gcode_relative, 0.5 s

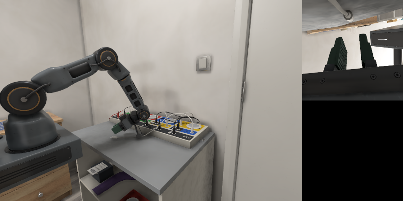R 417 20 837, -57 64 -51, -75 -67 0, 26. Base. Camera -15 -639 1140, 74 65 -18, 66 -75 -3

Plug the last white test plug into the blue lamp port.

G91 G1 X-0.5 Y-0.5 Z-8.1 A0.0 B0.0 C0.0 S21.7
